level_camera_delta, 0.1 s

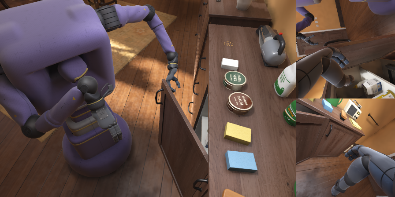R -154 664 396, -1 100 0, 55 1 -83, 83, tips 17 -11 104, 26 92 107, 7 92 107. L 158 852 791, 54 60 -59, 73 1 68, 36, tips 17 -15 105, 26 -66 107, 7 -66 107. Camera 1111, -1 77 64, 100 1 0

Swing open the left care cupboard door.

R500500500 L499500458501501499499t499501500i500501500m500500500
